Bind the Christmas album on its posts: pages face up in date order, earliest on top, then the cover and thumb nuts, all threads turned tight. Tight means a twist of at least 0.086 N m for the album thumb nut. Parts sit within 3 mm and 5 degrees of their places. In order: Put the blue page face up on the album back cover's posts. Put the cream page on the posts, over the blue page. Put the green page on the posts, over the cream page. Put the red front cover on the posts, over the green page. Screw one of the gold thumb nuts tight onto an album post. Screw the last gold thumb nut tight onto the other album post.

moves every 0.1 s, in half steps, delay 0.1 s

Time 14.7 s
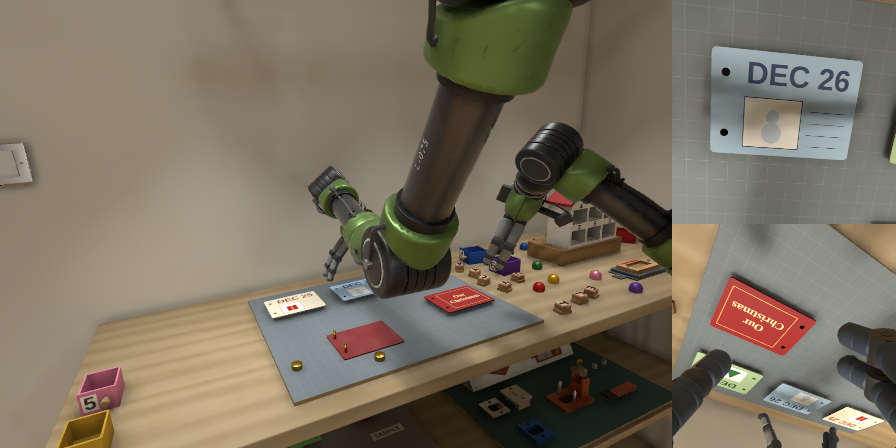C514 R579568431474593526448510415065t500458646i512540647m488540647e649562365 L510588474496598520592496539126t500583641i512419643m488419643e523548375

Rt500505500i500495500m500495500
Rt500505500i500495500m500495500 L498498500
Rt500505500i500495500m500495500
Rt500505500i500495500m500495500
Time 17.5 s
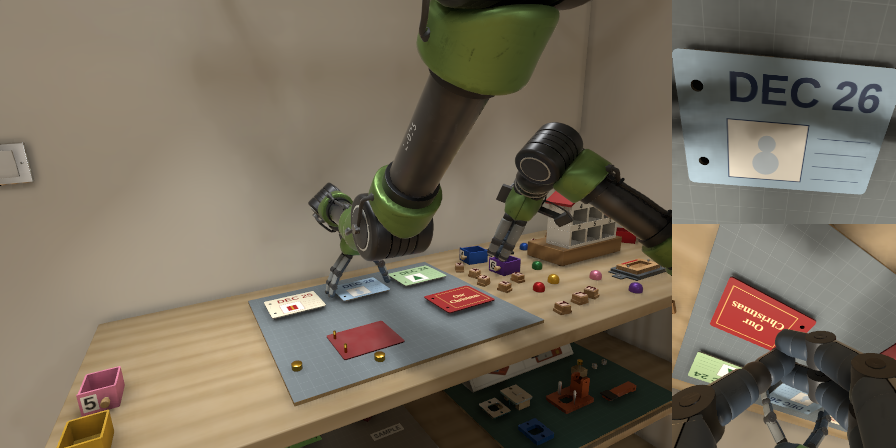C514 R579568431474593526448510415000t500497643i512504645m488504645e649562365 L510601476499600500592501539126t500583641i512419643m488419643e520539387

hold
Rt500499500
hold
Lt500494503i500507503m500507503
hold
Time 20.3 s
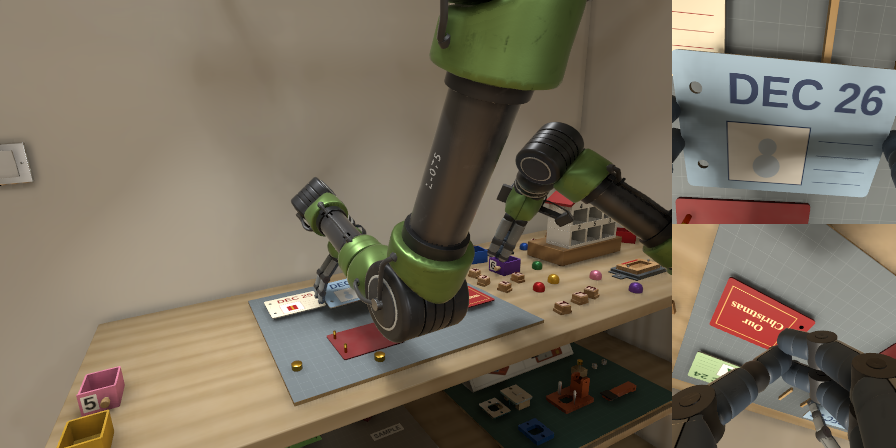C514 R579568431474593526448510415000t500496644i512505646m488505646e649562365 L501593449497599511592498539126t500573645i512429646m488429646e523556360

L488518463480500497500
L495512482490500497500
L499504492
hold
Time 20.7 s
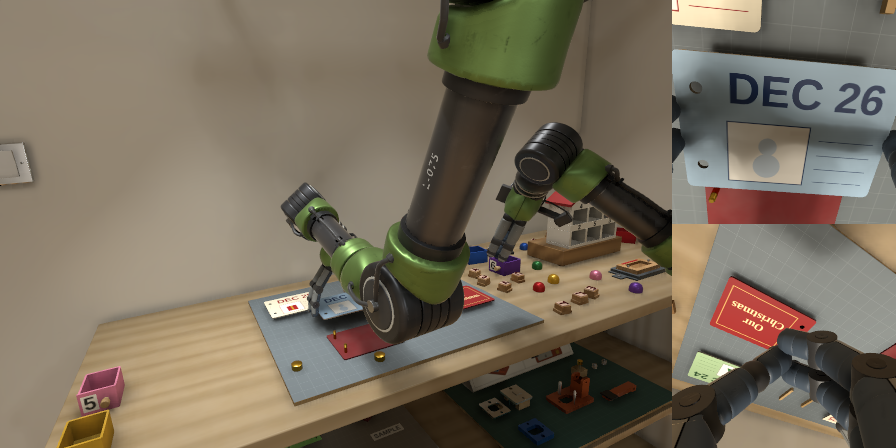C514 R579568431474593526448510415000t500496644i512505646m488505646e649562365 L499596443500600501592500539126t500573645i512429646m488429646e522555360

hold
hold
L507500484
L514502467
L526504439
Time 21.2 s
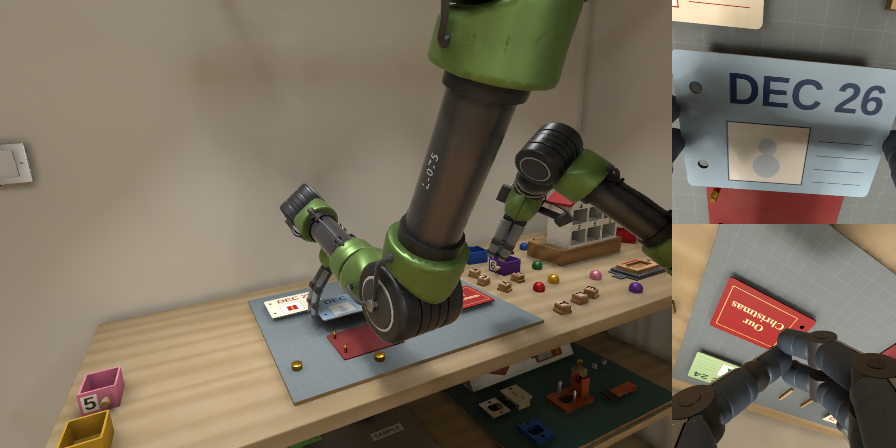C514 R579568431474593526448510415000t500496644i512505646m488505646e649562365 L500596441500600500592500539126t500573645i512429646m488429646e523556358

L535504420
L537506414
L535506418
L528504436
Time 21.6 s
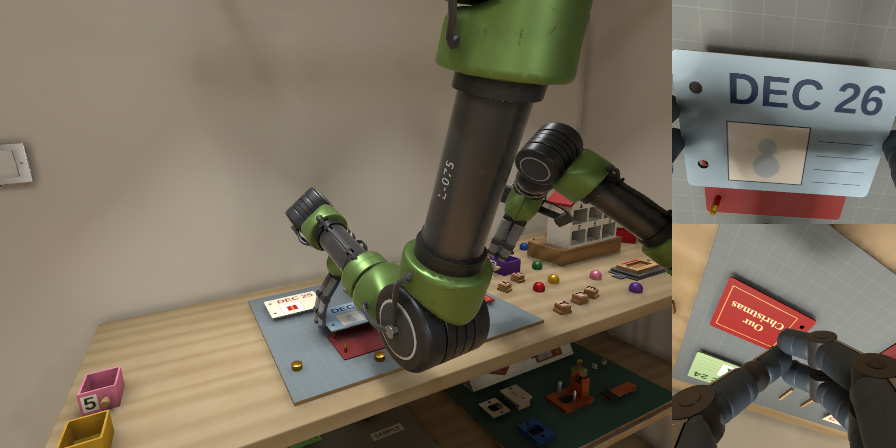C514 R579568431474593526448510415000t500496644i512505646m488505646e649562365 L504597431500600501592500539126t500573645i512429646m488429646e527559349

L521502451
L514502467
L512502475
L509504481
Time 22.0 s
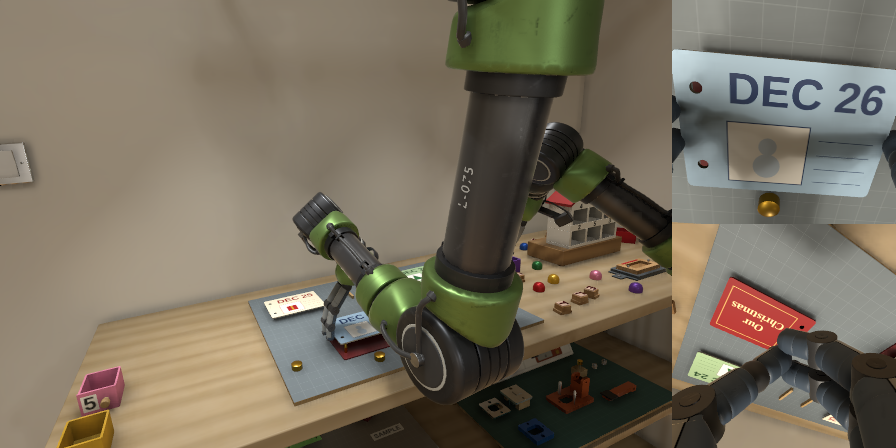C514 R579568431474593526448510415000t500496644i512505646m488505646e649562365 L508598421500600500592500539126t500573645i512429646m488429646e532562340

L507504484
L505508490
L502512494
L502512496
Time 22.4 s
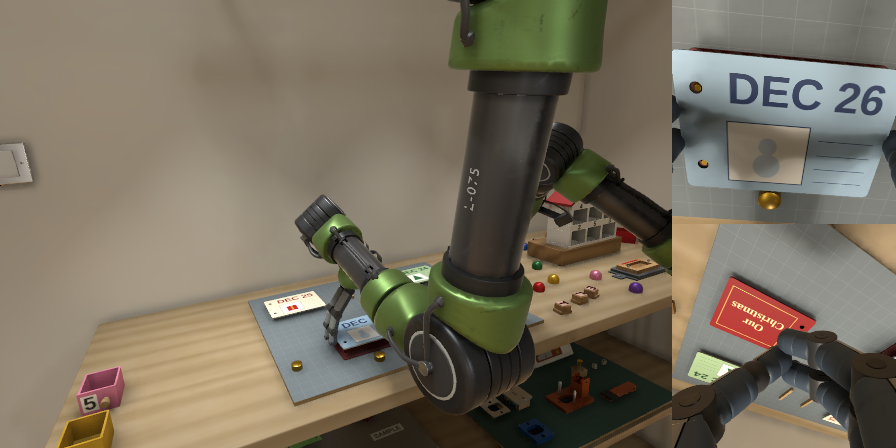C514 R579568431474593526448510415000t500496644i512505646m488505646e649562365 L509599419500600500592500539126t500573645i512429646m488429646e533562338

L500510496
hold
L500502498
L500500500
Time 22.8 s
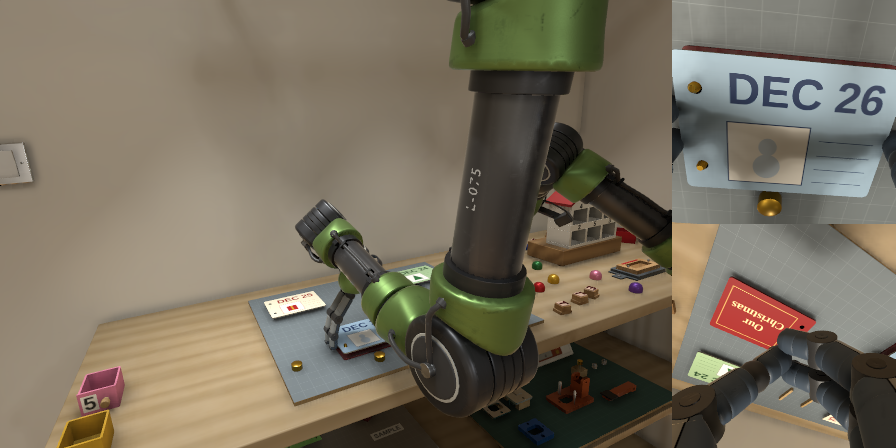C514 R579568431474593526448510415000t500496644i512505646m488505646e649562365 L509600419500600500592500539126t500573645i512429646m488429646e533562337

L500500502
L502500502
L504500500
L502504498
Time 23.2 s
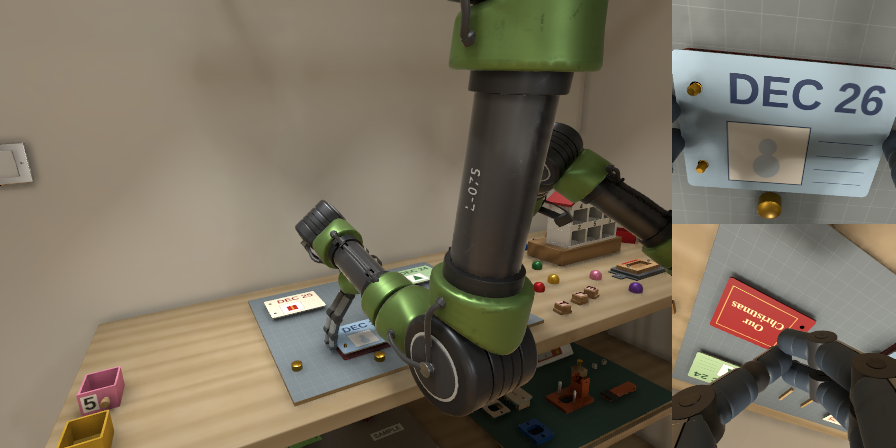C514 R579568431474593526448510415000t500496644i512505646m488505646e649562365 L509601419500600500592500539126t500573645i512429646m488429646e533562338

L500506496
L500506496
hold
hold
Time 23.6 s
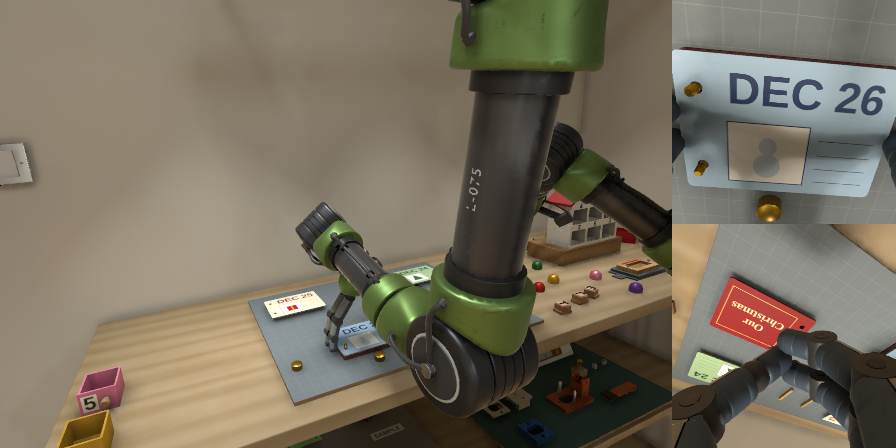C514 R579568431474593526448510415000t500496644i512505646m488505646e649562365 L509602419500600500592500539126t500573645i512429646m488429646e533562337

hold
Lt500495502i500504502m500504502
Lt500498501i500501501m500501501
Lt500501500i500499500m500499500
Lt500502500i500498500m500498500
Lt500503500i500497500m500497500
Lt500504499i500496499m500496499
Lt500507496i500492496m500492496
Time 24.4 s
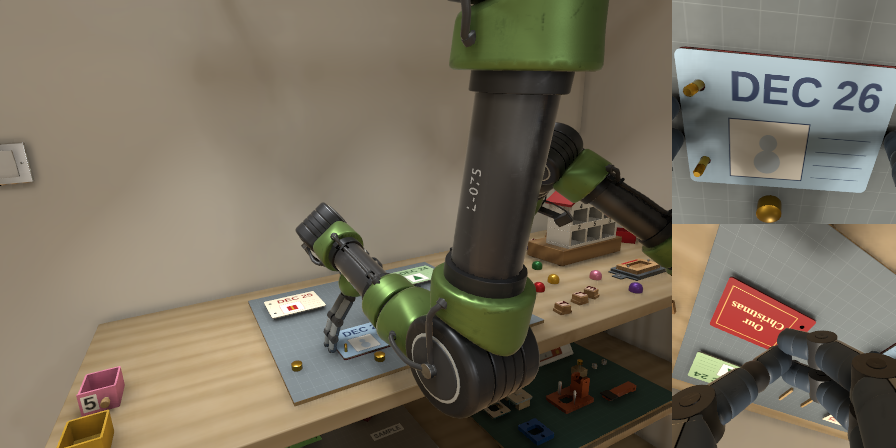C514 R579568431474593526448510415000t500496644i512505646m488505646e649562365 L509602419500600500592500539126t500576645i512426646m488426646e534562337

Li500494496m500494496
hold
hold
hold
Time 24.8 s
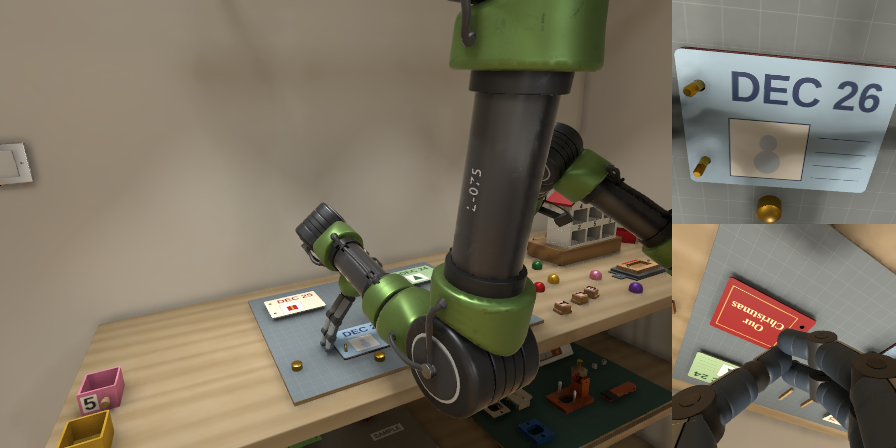C514 R579568431474593526448510415000t500496644i512505646m488505646e649562365 L509602419500600500592500539126t500582641i512419643m488420643e533562337

hold
L500496500
L500486500500500502500
L496472506502500502500
L481460519510500505500
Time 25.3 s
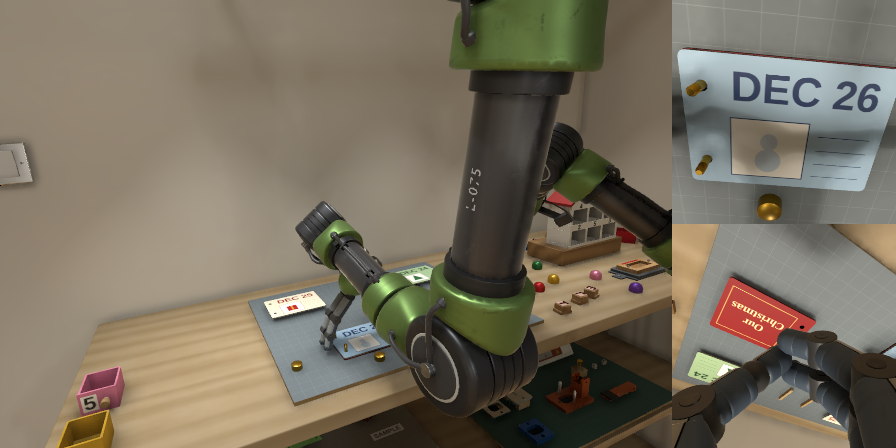C514 R579568431474593526448510415000t500496644i512505646m488505646e649562365 L509600419499600500592501539126t500582641i512419642m488419642e533562338

L462452538518500507500
L438460558525500512500
L419470577531500514500
L406480588529500514500
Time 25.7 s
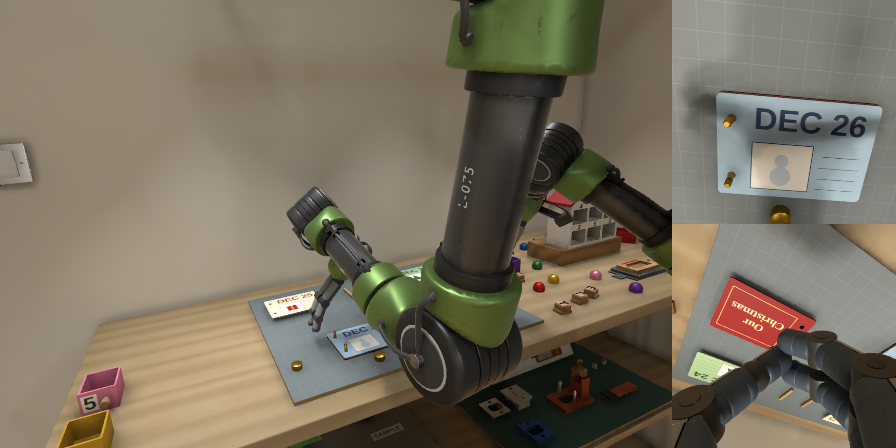C514 R579568431474593526448510415000t500496644i512505646m488505646e649562365 L500593428494599513592500539126t500582641i512419642m488419642e530561343

L402482594521500511500
L400480596
L402478596
L410478589498500502500
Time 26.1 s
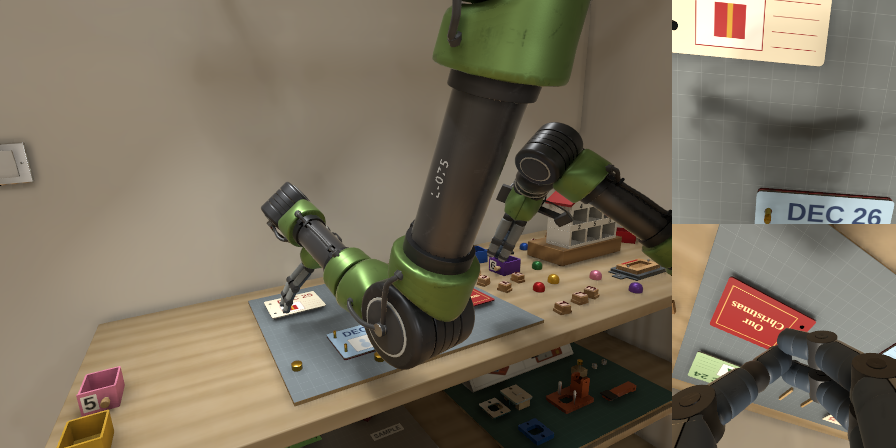C514 R579568431474593526448510415000t500496644i512505646m488505646e649562365 L483591445490597522592501539126t500582641i512419642m488419642e519556356

L423480575496500500500
L444484557496500500500
L464488536496500500500
L481492519
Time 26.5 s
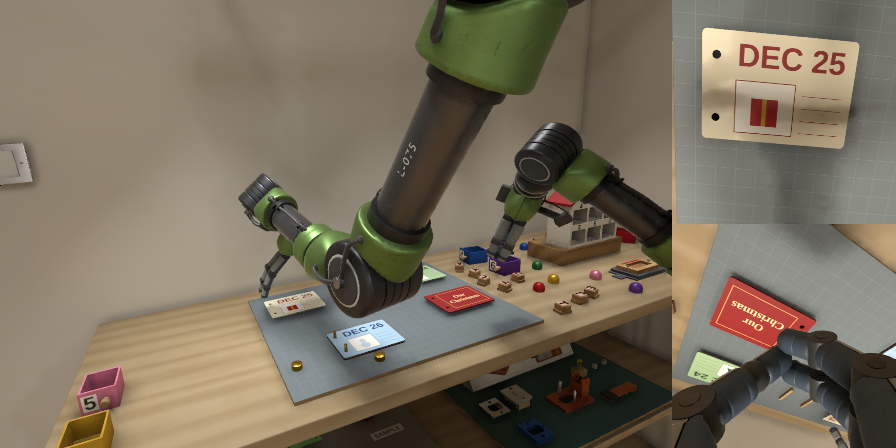C514 R579568431474593526448510415000t500496644i512505646m488505646e649562365 L472588456490598519592502539126t500582641i512419642m488419642e510548368

hold
hold
hold
hold
L500506502496500498500
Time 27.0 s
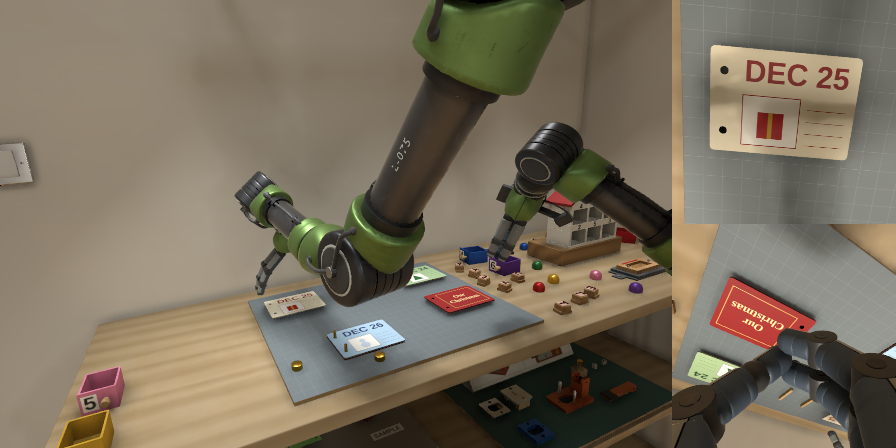C514 R579568431474593526448510415000t500496644i512505646m488505646e649562365 L471588457490598518592502539126t500582641i512419642m488419642e509547370

L498518504488500493500
L494536508481500491500
L493550510475500488500
L493552510475500488500
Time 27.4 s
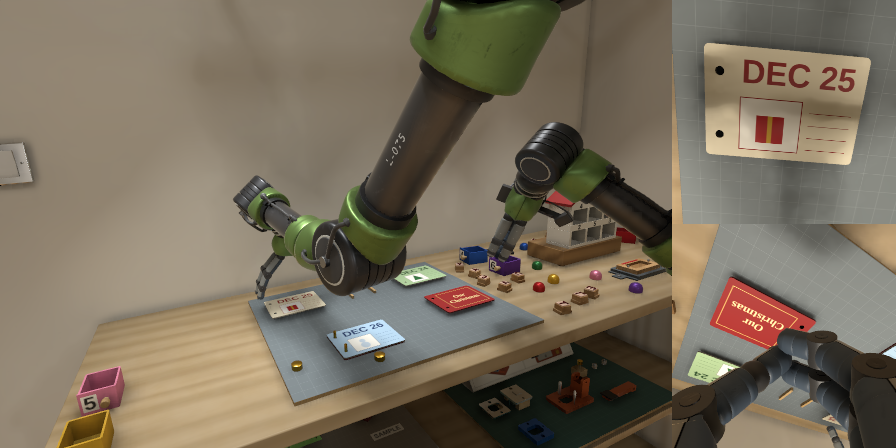C514 R579568431474593527448510415000t500496644i512505646m488505646e649562365 L470593458495599509592501539126t500582641i512419642m488419642e506542375

L498548508481500491500
L500538502488500495500
L502526500
L500514498
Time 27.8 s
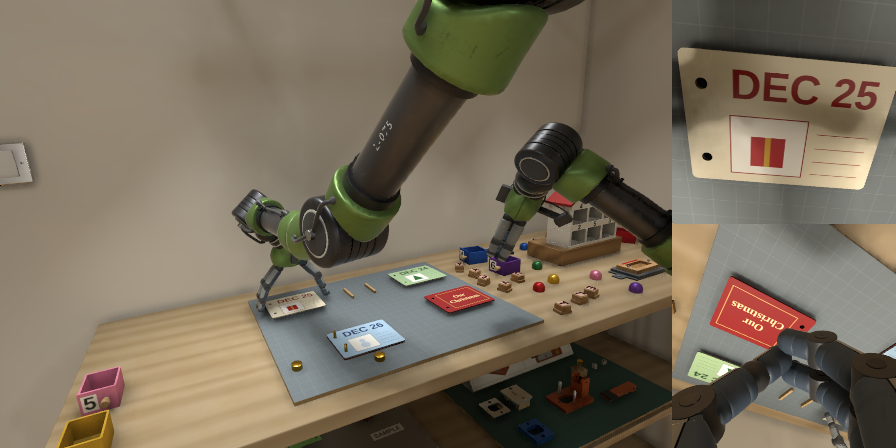C514 R579568431474593526448510415000t500496644i512505646m488505646e649562365 L469600459499600500592501539126t500582641i512419642m488419642e503537380

hold
hold
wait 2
Lt500496502i500503502m500503502
hold
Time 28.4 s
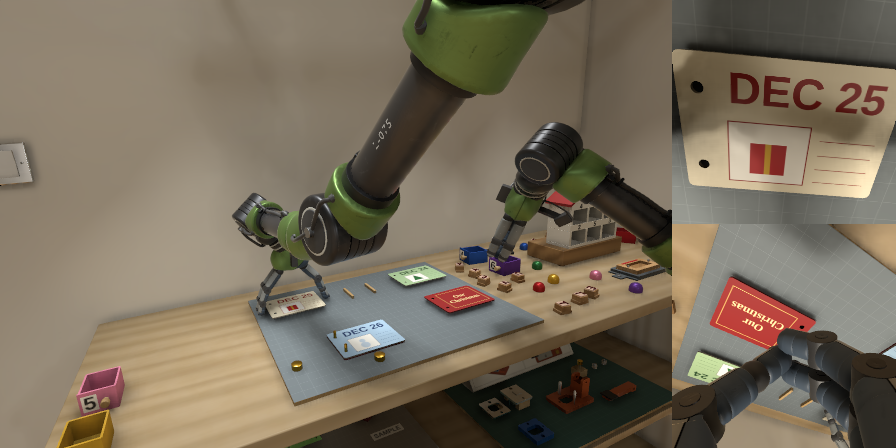C514 R579568431474593526448510415000t500496644i512505646m488505646e649562365 L469602459499600500592501539126t500582641i512419642m488419642e502537381

Lt500497502i500503502m500503502
Lt500498501i500504502m500504502
Lt500498502i500504503m500504503
Lt500497502i500504502m500504502
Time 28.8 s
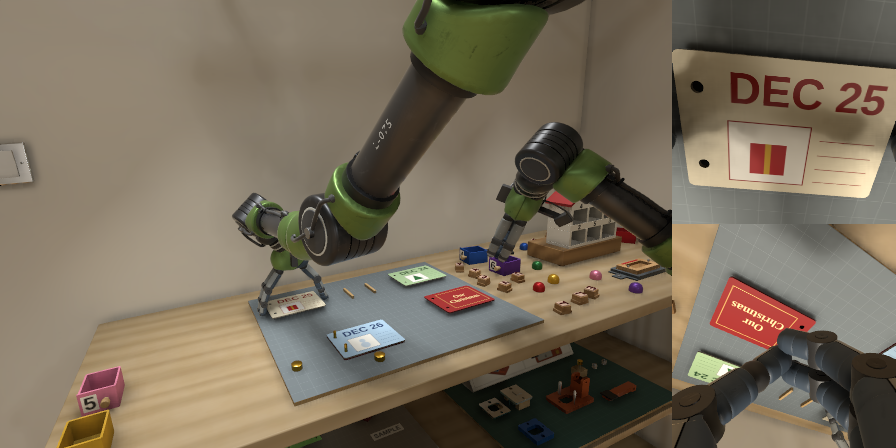C514 R579568431474593526448510415000t500496644i512505646m488505646e649562365 L469602459499600500592501539126t500578644i512424645m488424645e502537381

Lt500497502i500505501m500504501
Lt500494501i500506500m500506500
Li500505500m500505500
Lt500499500i500501500m500505500
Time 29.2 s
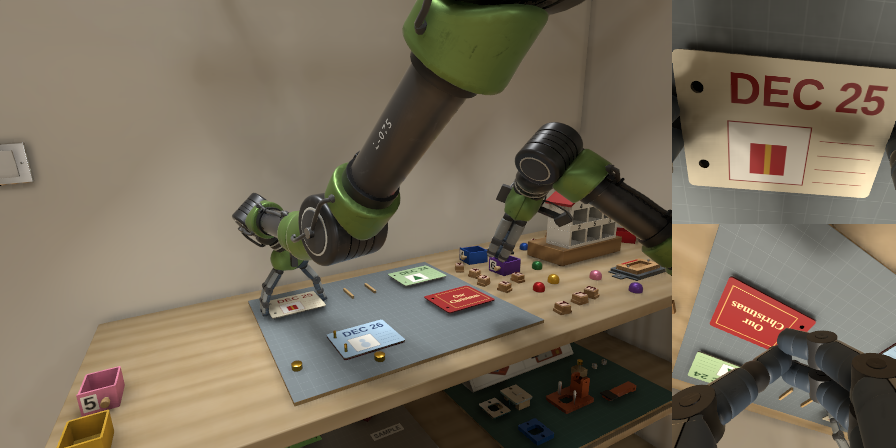C514 R579568431474593526448510415000t500496644i512505646m488505646e649562365 L469602459499600500592501539126t500574645i512429646m488429646e502537381

Lt500497502i500503501m500502501
Lt500493503i500505502m500504502
hold
Lt500492503i500505502m500506502
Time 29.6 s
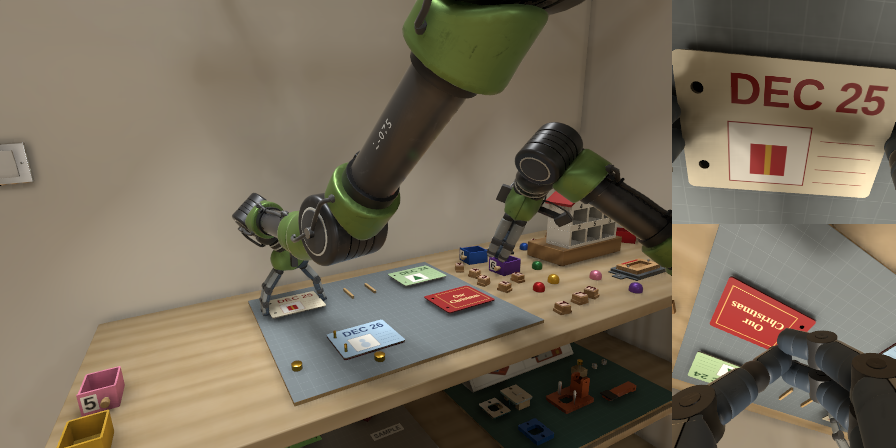C514 R579568431474593526448510415000t500496644i512505646m488505646e649562365 L469602459499600500592501539126t500573646i512429646m488429647e502537381

L502498498t500493502i500506502
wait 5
L504498500
hold
hold
hold
hold
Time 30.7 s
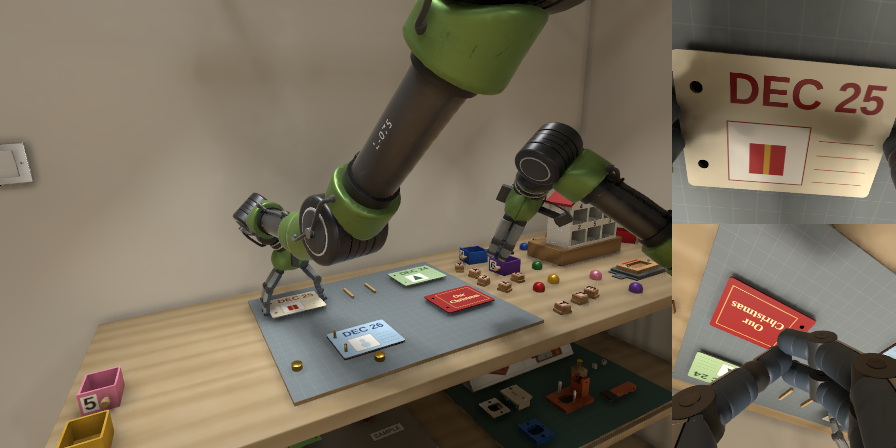C514 R579568431474593526448510415000t500496644i512505646m488505646e649562365 L470602459499600500592501539126t500573645i512429647m488429647e502537381

L502486498
L506472494502500500500
L521458485512500505500
L542452473522500507500
L571458456531500512500
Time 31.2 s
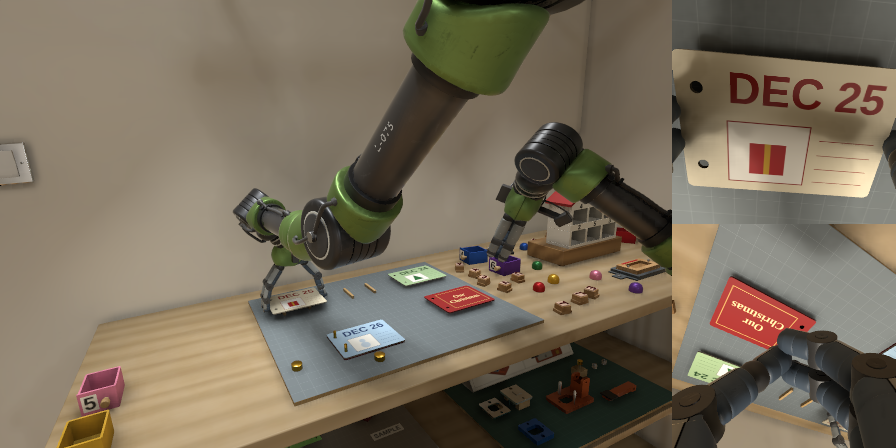C514 R579568431474593526448510415000t500496644i512505646m488505646e649562365 L471598458498600502592501539126t500573645i512429647m488429647e504539379

L594468444533500512500
L608482437516500507500
L610494437494500498500
L597506448477500489500
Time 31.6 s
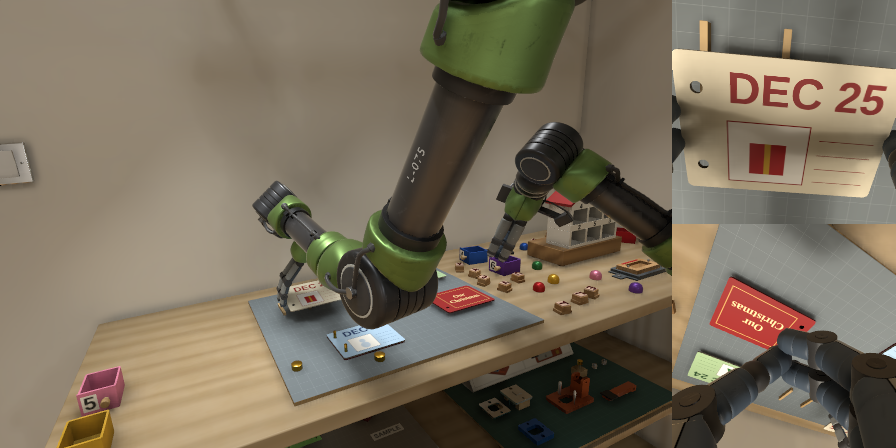C514 R579568431474593526448510415000t500496644i512505646m488505646e649562365 L484592451492598518592501539126t500573645i512429647m488429647e517553362

L577514459469500486500
L552516471475500488500
L531516482483500491500
L515512489
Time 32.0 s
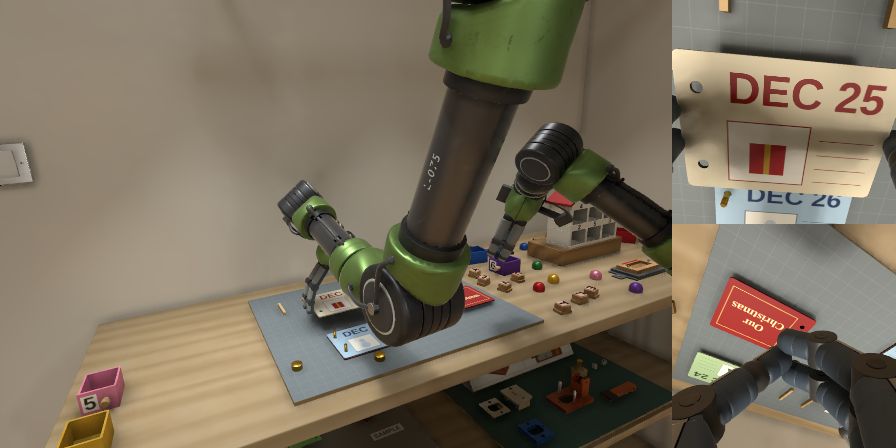C514 R579568431474593526448510415000t500496644i512505646m488505646e649562365 L498595443498600503592501539126t500573645i512429647m488429647e522556359

hold
hold
hold
hold
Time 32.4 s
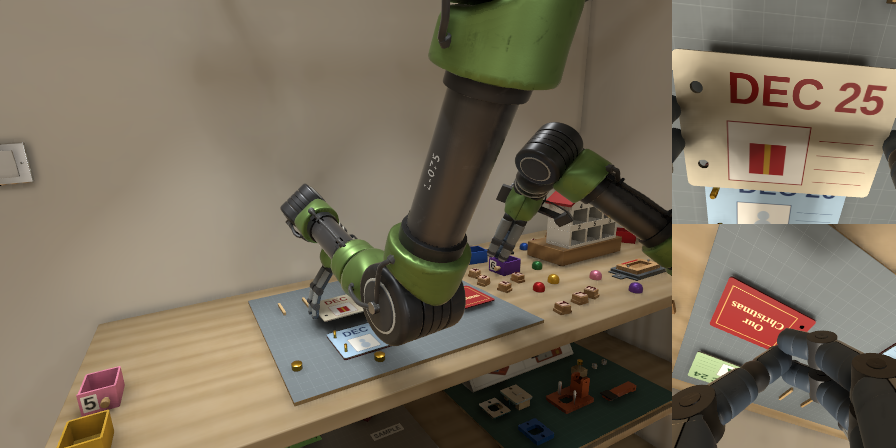C514 R579568431474593526448510415000t500496644i512505646m488505646e649562365 L500596442500600500592500539126t500573645i512429647m488429647e522556359

L507500486
L514500469
L526502441
L533504422
L537506416
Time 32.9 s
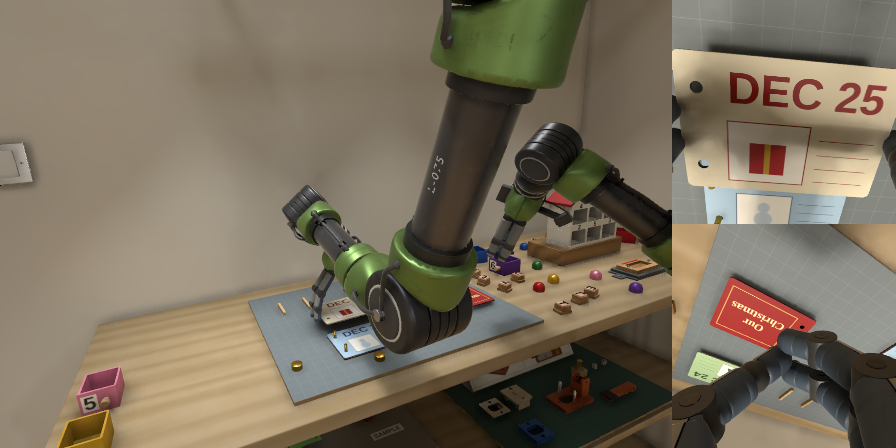C514 R579568431474593526448510415000t500496644i512505646m488505646e649562365 L502596436500600500592500539126t500573645i512429647m488429647e526558352

L533506422
L526504437
L519502453
L514502467
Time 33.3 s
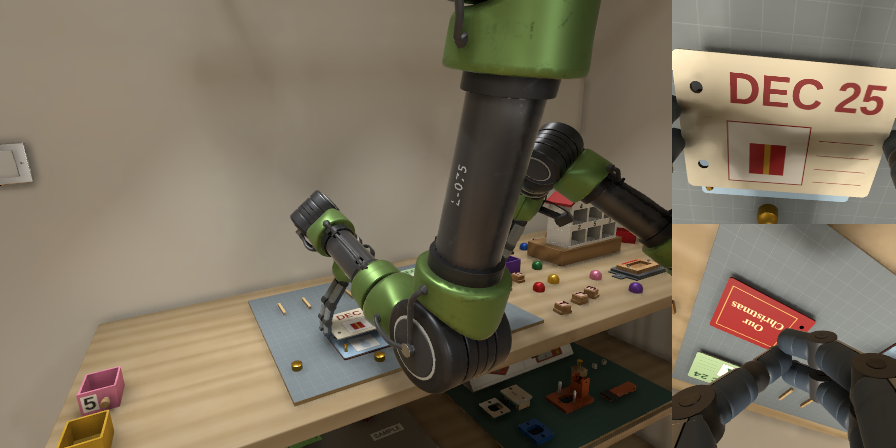C514 R579568431474593526448510415000t500496644i512505646m488505646e649562365 L507597424500600501592500539126t500573645i512429647m488429647e531561342

L512502475
L509504481
L507506486i500505501m500507502
L504510492
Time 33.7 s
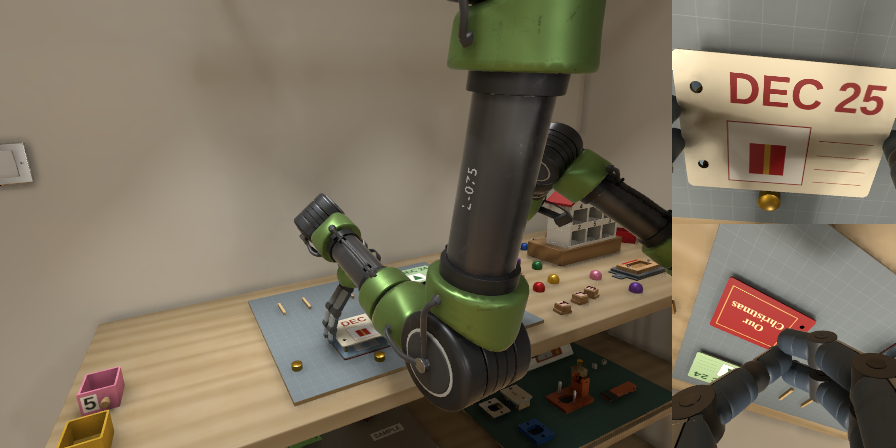C514 R579568431474593526448510415000t500496644i512505646m488505646e649562365 L509598419500600500592500539126t500573645i512429647m488429647e533562338

L502512494
L502512496
L502508496
L500504498
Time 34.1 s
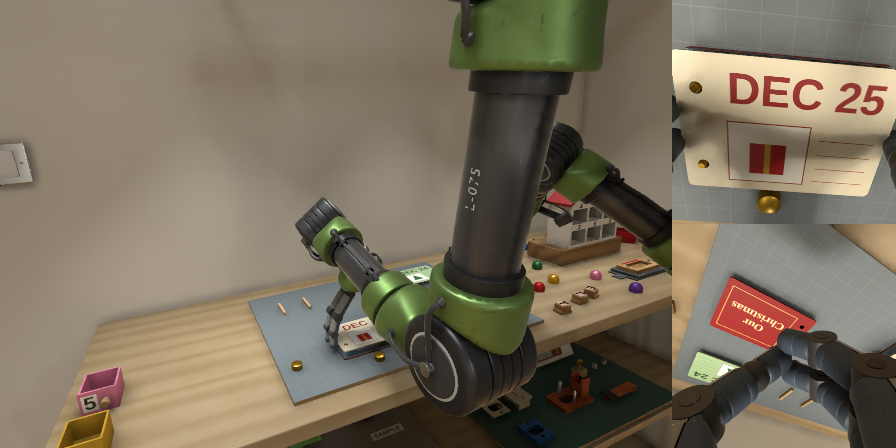C514 R579568431474593526448510415000t500496644i512505646m488505646e649562365 L509600419500600500592500539126t500573645i512429646m488430647e533562337

hold
L500500500
hold
L502500500
hold
